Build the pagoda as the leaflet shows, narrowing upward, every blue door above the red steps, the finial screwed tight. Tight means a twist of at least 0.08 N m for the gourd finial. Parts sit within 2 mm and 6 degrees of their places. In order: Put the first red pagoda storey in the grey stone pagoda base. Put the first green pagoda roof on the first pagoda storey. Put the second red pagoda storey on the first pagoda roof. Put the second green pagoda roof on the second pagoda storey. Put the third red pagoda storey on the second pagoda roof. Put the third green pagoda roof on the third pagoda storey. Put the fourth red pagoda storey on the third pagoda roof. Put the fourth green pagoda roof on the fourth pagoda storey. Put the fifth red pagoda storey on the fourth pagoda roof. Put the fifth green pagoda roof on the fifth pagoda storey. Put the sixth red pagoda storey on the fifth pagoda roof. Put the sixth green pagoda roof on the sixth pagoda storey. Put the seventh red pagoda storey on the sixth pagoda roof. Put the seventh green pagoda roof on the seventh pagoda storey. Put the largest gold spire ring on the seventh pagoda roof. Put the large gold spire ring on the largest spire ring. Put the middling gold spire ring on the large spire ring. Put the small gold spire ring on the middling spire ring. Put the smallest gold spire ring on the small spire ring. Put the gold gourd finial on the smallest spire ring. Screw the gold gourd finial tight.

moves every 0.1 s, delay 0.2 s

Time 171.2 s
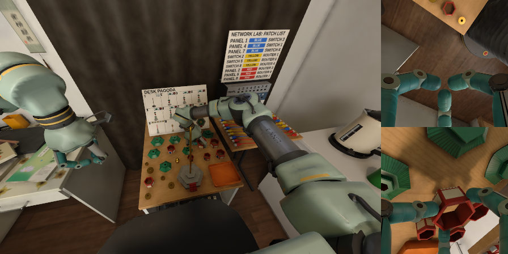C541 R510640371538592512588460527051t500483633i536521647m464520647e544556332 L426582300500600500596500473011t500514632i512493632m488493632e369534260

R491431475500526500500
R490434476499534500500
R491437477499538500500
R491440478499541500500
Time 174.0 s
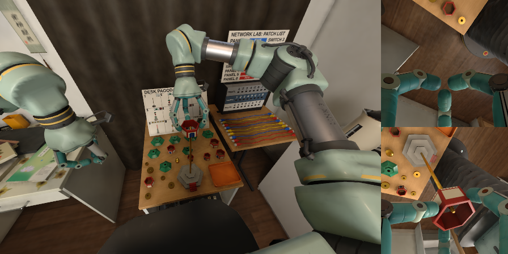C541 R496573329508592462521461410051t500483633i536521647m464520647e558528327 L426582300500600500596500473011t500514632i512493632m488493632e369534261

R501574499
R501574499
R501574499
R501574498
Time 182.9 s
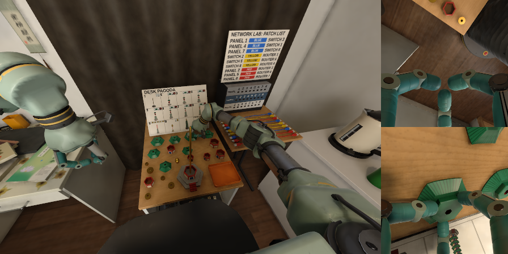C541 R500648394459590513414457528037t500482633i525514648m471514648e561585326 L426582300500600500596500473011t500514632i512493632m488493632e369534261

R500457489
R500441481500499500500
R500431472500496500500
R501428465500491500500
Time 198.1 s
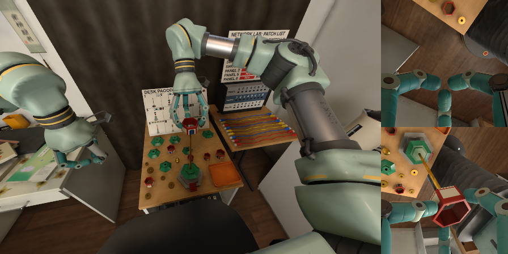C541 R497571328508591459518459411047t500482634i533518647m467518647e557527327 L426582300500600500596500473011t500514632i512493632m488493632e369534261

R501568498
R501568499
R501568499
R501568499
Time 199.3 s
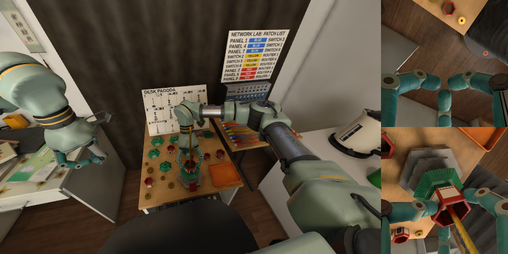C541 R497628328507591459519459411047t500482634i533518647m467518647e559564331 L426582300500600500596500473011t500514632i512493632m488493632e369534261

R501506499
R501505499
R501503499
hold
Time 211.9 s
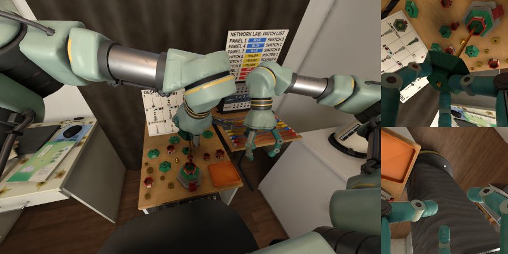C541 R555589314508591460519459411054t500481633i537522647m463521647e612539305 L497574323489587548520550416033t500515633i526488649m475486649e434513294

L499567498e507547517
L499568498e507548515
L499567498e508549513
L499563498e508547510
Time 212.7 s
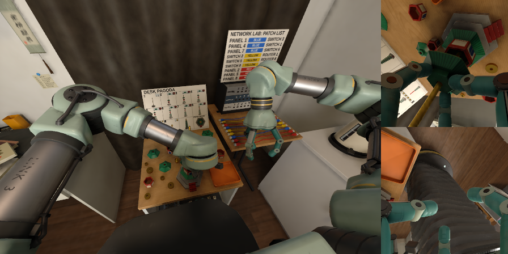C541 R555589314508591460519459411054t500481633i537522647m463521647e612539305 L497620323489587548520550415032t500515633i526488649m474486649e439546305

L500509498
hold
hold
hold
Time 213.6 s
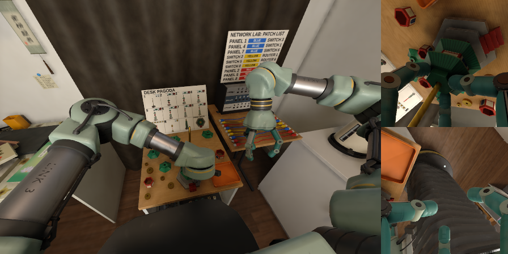C541 R555590314508591460519459411054t500481633i537522647m463521647e612540305 L497627323489587548520550415040t500514633i532484649m470484649e440550305

Lm504502500
hold
Li498501500m502501500
hold
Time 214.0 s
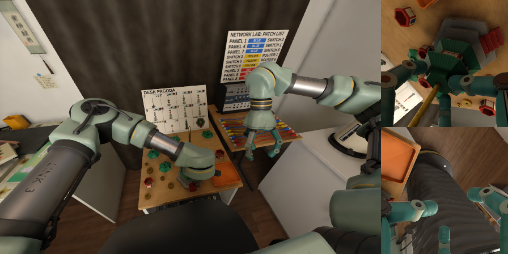C541 R555590314508591460519459411054t500481633i537522647m463521647e612540305 L497627323489587548520550415040t500514633i532484649m470484649e440550305

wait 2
R495501506500495500500 L500489496
R491504515500489500500 L501478490
R485508526500480500500 L502468475
R482512532500472500500 L500465460500499500500i500499499m499499499
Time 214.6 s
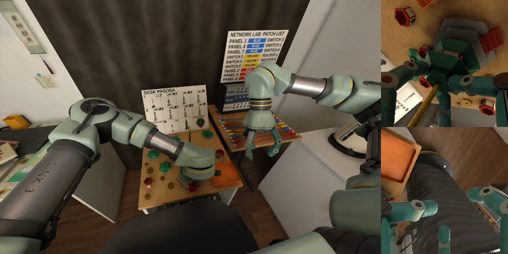C541 R554590316509591460523459412054t500481633i537522647m463521647e610539306 L497624322489587548520550416039t500514633i531485649m471484649e440547305

R480516535500465500500 L484461457500496500500i500498499m499499498
R481520535500460499500 L466457464500491500500i500498498m498498498e478470493
R482522533500457499500 L449455477500485500500
R482524530501456499500 L442455486500479500500m499499499
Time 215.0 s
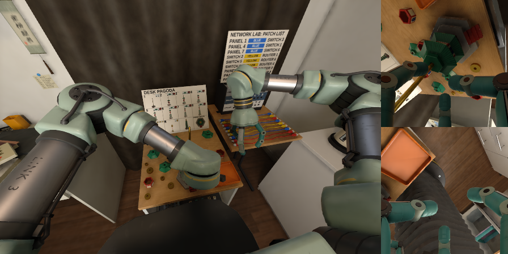C541 R549595326521591464549458423054t500481633i537522647m463521647e600536313 L496614311488587548522550416039t500514633i530484648m470484648e441540304

R484526527501455500500 L439457492500475501500i501499500
R486528524501455500500 L438460494500472501500
R488530522500455500500 L438464494500470501500e450479480
R488531521501455500500 L436468494500469500500
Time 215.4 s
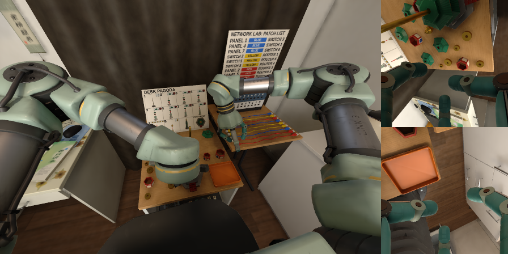C541 R544604339538591482583458463054t500481633i537522647m463521647e584534322 L474597306476587544544550425041t500514633i531483647m469483647e425526298

R488532519501456500500 L435473494500468500500
R489534519501456500500 L432477495500469500500
R490536518501457499500 L431481495500470500500
R491539518501457500500 L430483495500472500500
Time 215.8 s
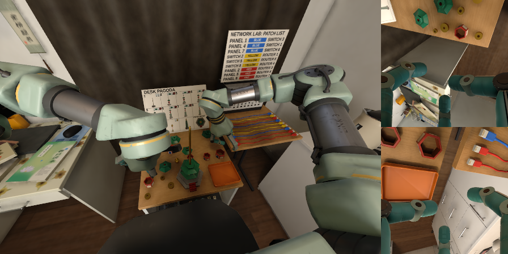C541 R540616346542590504590457509054t500481633i537522647m463521647e578537325 L452588304462587532568550446041t500514633i531482647m469483647e407520290

R491542515501460500500 L431487494500475501500e447498461
R493542512501464500500 L435490494500479501500
R496539507501474500500 L445492495500485501500
R498531502500483500500 L458494496500490500500
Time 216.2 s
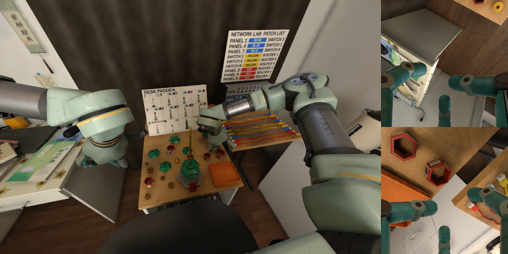C541 R537630353536590523575457549054t500481633i537522647m463521647e576543327 L428583302454587519581549469041t500514633i531482647m469483647e388518276

R500519500500492501500 L475496497
R501508499 L489498498
L498498499500500501500
hold
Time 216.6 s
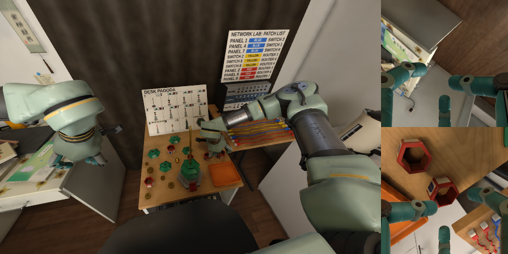C541 R536638354532590529567457560054t500481633i537522647m463521647e576547328 L418582301453587515584549476041t500514633i531482647m469483647e381518269

hold
R500499499
hold
L500500499
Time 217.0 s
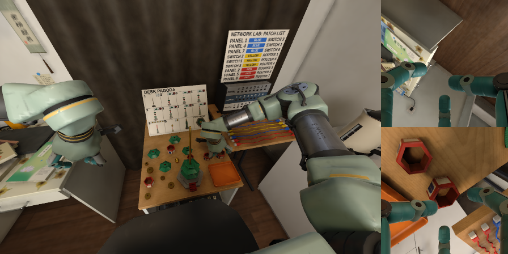C541 R536639354532590529567457560054t500481633i537522647m463521647e577548327 L417582301452587515583550476041t500514633i531482647m469483647e381518268

R501499500 L501500499
hold
hold
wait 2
R501504499
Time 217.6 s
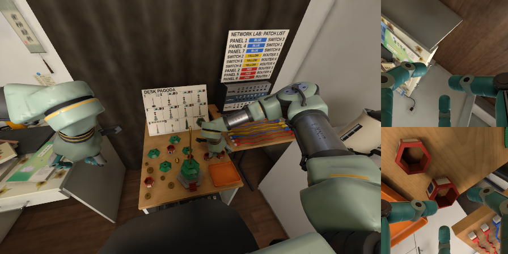C541 R537639354532590529567457560054t500481633i537522647m463521647e577548327 L417582301452587515583550476041t500514633i531482647m469483647e381518268

R501510500501499499500
R502518500
R502521501
R503520501
R502515501
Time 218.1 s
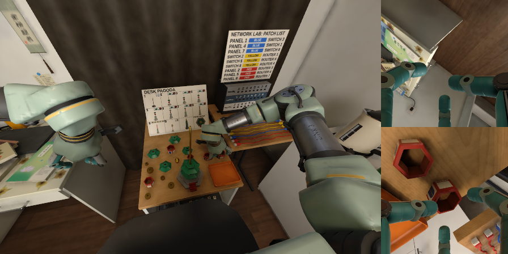C541 R537643355533590530566456561054t500481633i537522647m463521647e576550328 L417582301452587515583550476041t500514633i531482647m469483647e381518269

R502508500
hold
hold
R500499499
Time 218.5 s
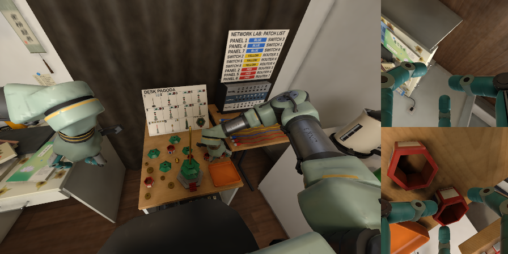C541 R538648355533590530566456561054t500481633i537522647m463521647e575554328 L417582301452587515583550476041t500514633i531482647m469483647e381518268

hold
Ri494496500m506497500
hold
Ri494496500m506497500
Ri494497500m506497500
Ri494497500m506497500
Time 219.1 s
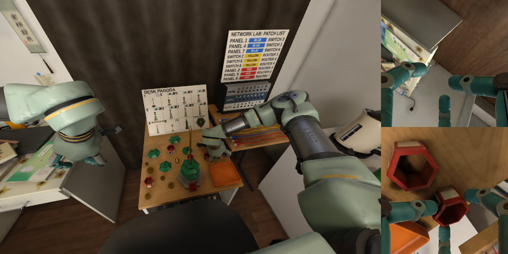C541 R538648355532590530566456561047t500481633i532519647m467519647e576555328 L417582301452587515583550476041t500514633i531482647m469483647e381518268

Ri494497500m506497500
Ri493497499
Ri492497499m508496499
Ri490496498m509496498
Rt500501500m510496498
Ri490497498m510497498
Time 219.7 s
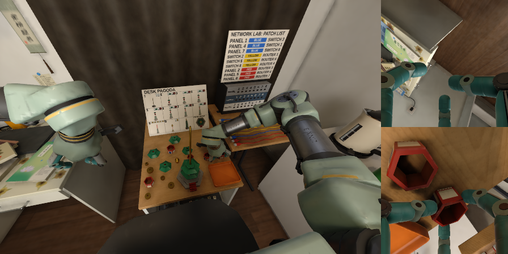C541 R538648355532590530566456561044t500481634i530517648m469517648e576555328 L417582301452587515583550476041t500514633i531482647m469483647e381518269

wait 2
R500493499
R500485499
R497469499
R494453498
R487438497500499500500
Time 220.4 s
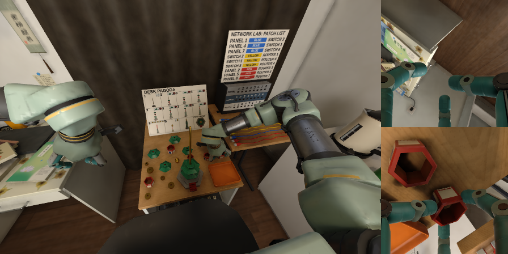C541 R538644355532590530566456561043t500481634i530516648m469517648e576552328 L417582301452587515583550476041t500514633i531482647m469483647e381518268

R481430495500496500500
R476426494500491500500
R474426493500485499500
R473427493500480499500
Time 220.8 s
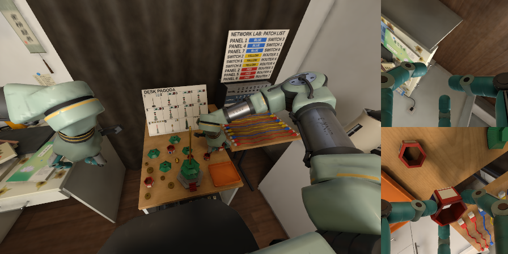C541 R533626355531590531565456562043t500481634i530516648m469517648e576541327 L417582301452587515583550476041t500514633i531482647m469483647e381518268

R473428492500476499500e498457486
R473429492500474500500e501460484
R473430491499472500500
R473431490500472500500
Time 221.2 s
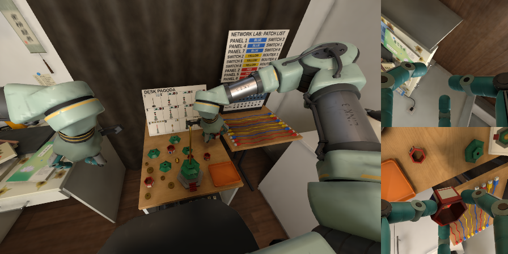C541 R523599352522590538545456577043t500481634i530516648m469517648e575521321 L417582301452587515583550476041t500514633i531482647m469483647e381518269

R472432488500471500500
R471434484500472500500
R470436479500472500500
R470443468500473500500
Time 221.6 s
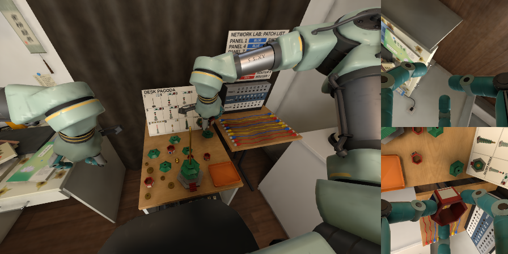C541 R514579349510590543521456587043t500481634i530516648m469517648e576511316 L417582301452587515583550476041t500514633i531482647m469483647e381518269

R470452457500475500500
R473471446500479500500
R477489443500483500500
R484505452500489500500
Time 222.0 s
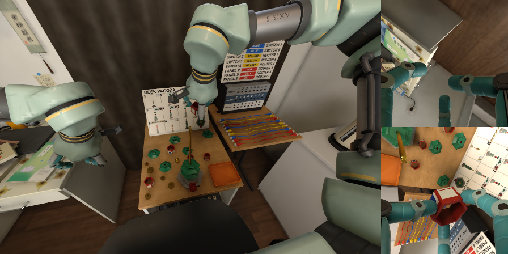C541 R503560339497590544493456589043t500481634i530516648m469517648e576501309 L417582301452587515583550476041t500514633i531482647m469483647e381518269

R490512467
R495511484
R499506493
hold
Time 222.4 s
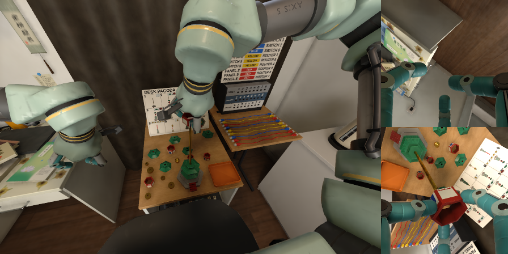C541 R498561324491589544481455587043t500481634i530516648m469517648e572497308 L417582301452587515583550476041t500514633i531482647m469483647e381518269

hold
hold
hold
hold
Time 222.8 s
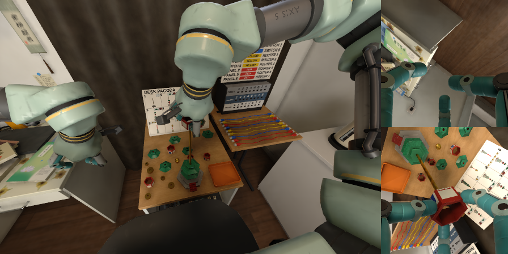C541 R497562323491590543481456588043t500481634i530516648m469517648e571498308 L417582301452587515583550476041t500514633i531482647m469483647e381518269

R500508500
R501518499
R501535499
R501547499499499501500
R501559499
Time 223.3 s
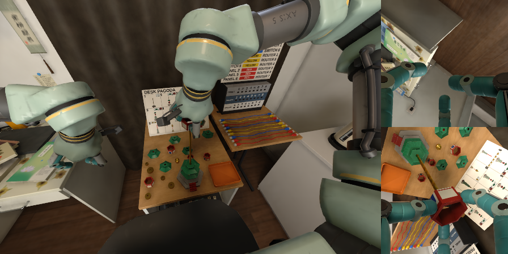C541 R497566323491590543481456588043t500481634i530516648m469517648e570500311 L417582301452587515583550476041t500514633i531482647m469483647e381518269

R501566499
R501569499500500500500
R501570498
R501569498
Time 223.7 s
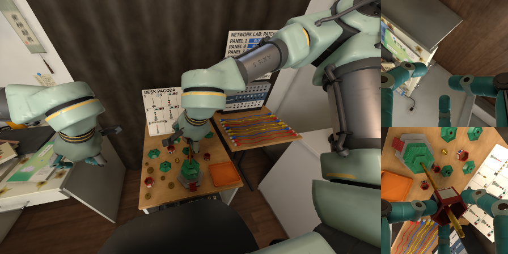C541 R498586323490590543481456588043t500481634i530516648m469517648e565512319 L417582301452587515583550476041t500514633i531482647m469483647e381518269

R501567498
R501556498
R501543498
R500527499
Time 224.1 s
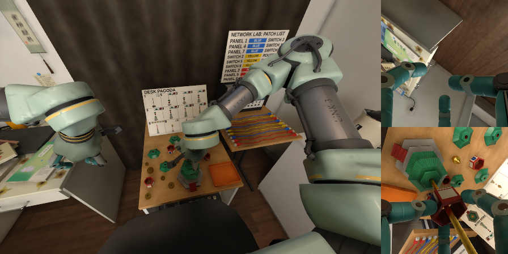C541 R498610323491590543481456588043t500481634i530516648m469517648e558527327 L417582301452587515583550476041t500514633i531482647m469483647e381518269

R501517499
R500510499
R501507499
R500506499
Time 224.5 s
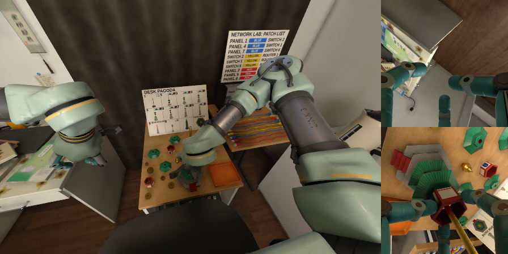C541 R498620323490590543481456588043t500481634i530516648m469517648e556533329 L417582301452587515583550476041t500514633i531482647m469483647e381518269

R501506499
hold
hold
hold
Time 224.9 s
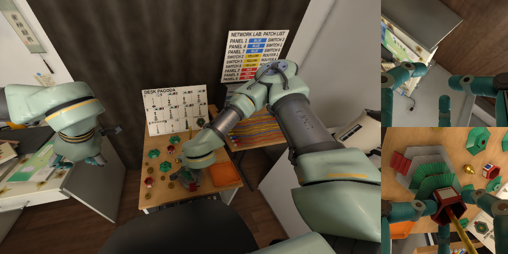C541 R498622323490590543481456588043t500481634i530516648m469517648e555535330 L417582301452587515583550476041t500514633i531482647m469483647e381518269

hold
Rt500499500i506503500m494503500
Rt500499500i506504500m494504500
Rt500501500i506504500m494504500
Rt500501500i502501500m498501500
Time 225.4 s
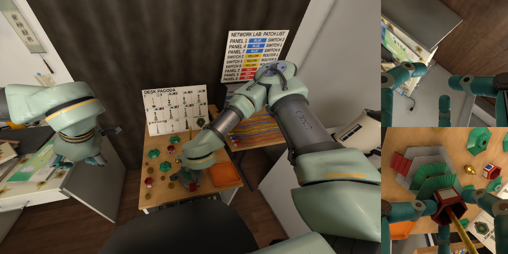C541 R498623323491590543481456588049t500480634i533518648m466519648e555535330 L417582301452587515583550476041t500514633i531482647m469483647e381518269

Ri499499500m501499500
Ri498498500
Rm502499500
hold
Ri499500500
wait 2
R500488498
R501475497
R501455496
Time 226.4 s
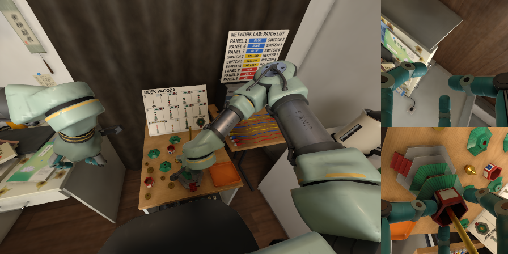C541 R498623323490590543481456588049t500481634i533519648m466519648e555535330 L417582301452587515583550476041t500514633i531482647m469483647e381518269

R502442496
R501430496i500501499m500500499
R501424496i501501499
R501421497m500501499
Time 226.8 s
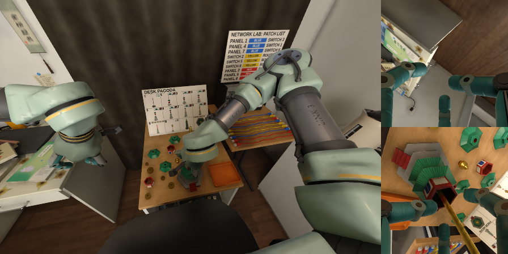C541 R498608322490590543481456588048t500481634i533519648m466519648e560522325 L417582301452587515583550476041t500514633i531482647m469483647e381518269

R501421498
R500421498
R501425500
R506444514
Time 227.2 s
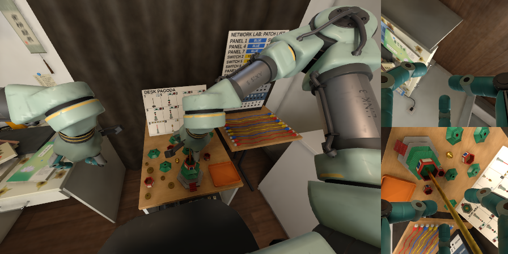C541 R498582321490590543481456588049t500481634i534519647m466520647e568505315 L417582301452587515583550476041t500514633i531482647m469483647e381518269

R512471530500501500500
R517504547500505500500
R519528555500509500500
R520543557500514500500
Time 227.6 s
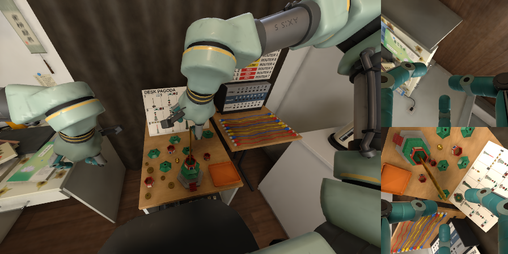C541 R500565327490590543482456588049t500481634i534520647m466520647e576501310 L417582302452587515583550476041t500514633i531482647m469483647e381518269

R519547556501518500500
R519548554501522500500
R518548552501524499500
R517549552501525499500
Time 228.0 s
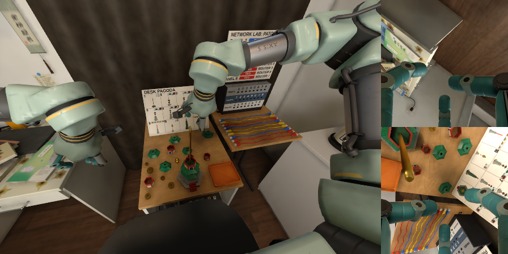C541 R507579346497590543496457590049t500481634i534520647m466520647e576512316 L417582301452587515583550476041t500514633i531482647m469483647e381518269

R517549552501526500500
R517550552501526500500
R517550551500527500500
R517550550500526500500
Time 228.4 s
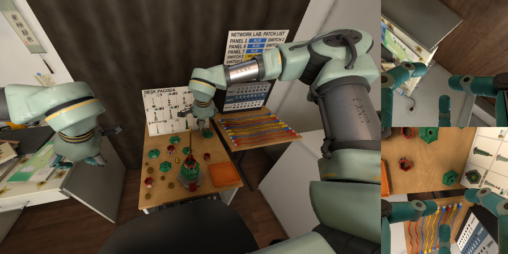C541 R512593362509590542519457588049t500481634i534520647m466520647e572520322 L417582301452587515583550476041t500514633i531482647m469483647e381518269

R516551550501526500500
R516552550501524500500
R516554549501523500500
R515554545501520500500
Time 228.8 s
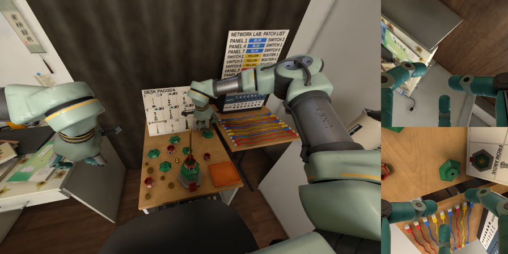C541 R519613382523591536548458577049t500481634i534520647m466520647e562537329 L417582301452587515583550476041t500514633i531482647m469483647e381518268

R513553538501517500500
R509547525501511500500
R504538513501506500500
R501523504
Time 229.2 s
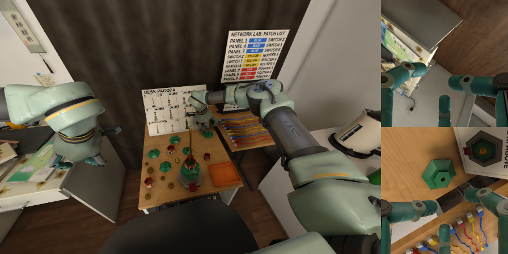C541 R524629396531590530563457565049t500481634i534520647m466520647e553550332 L417582301452587515583550476041t500514633i531482647m469483647e381518268

hold
hold
R500499498
hold
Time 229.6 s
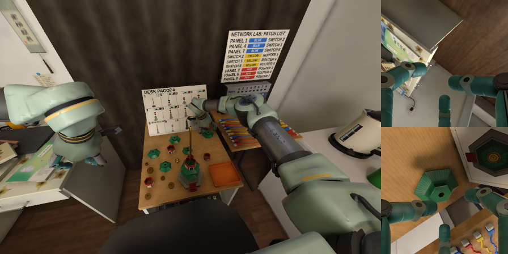C541 R525640399532590528566457561049t500481634i534520647m466520647e548559332 L418582301452587515583550476041t500514633i531482647m469483647e381518268

R500500498
R501504499500501501500
R502510499
R502517500
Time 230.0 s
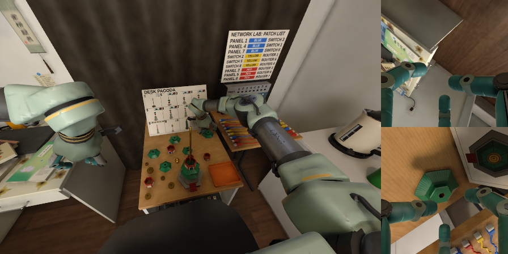C541 R525640399532590529566457561049t500481634i534520647m466520647e548560332 L417582301452587515583550476041t500514633i531482647m469483647e381518268

R503520500
R502519501
R503515500
hold
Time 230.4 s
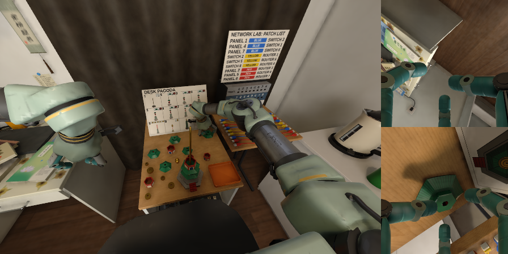C541 R526647400532591528567458561049t500481634i534520647m466520647e546565331 L417582301452587515583550476041t500514633i531482647m469483647e381518268

R501503499
hold
hold
hold
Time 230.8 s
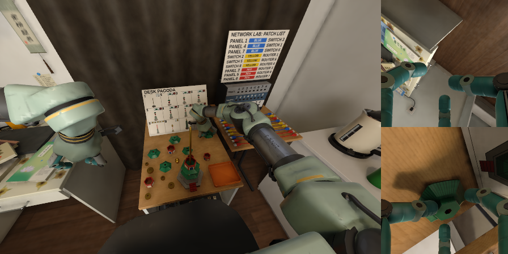C541 R526649401532591528567457561049t500482633i534520647m466520647e546567331 L417582301452587515583550476041t500514633i531482647m469483647e381518269

Ri493496502m506496502
hold
R501499498i493496501m507496501
Ri490495499m509495499
Ri490494498m509495499
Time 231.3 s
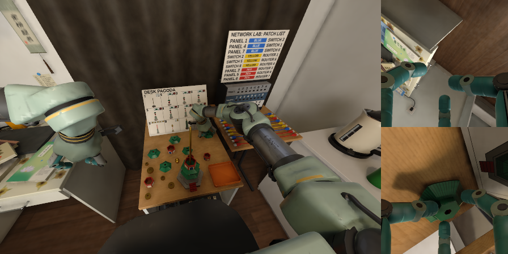C541 R526649401532591528567458561039t500482633i528516649m471516648e546567331 L417582301452587515583550476041t500514633i531482647m469483647e381518269

Ri491495498m509495499
Ri490494497m509495498
Ri490494497m510495497
hold
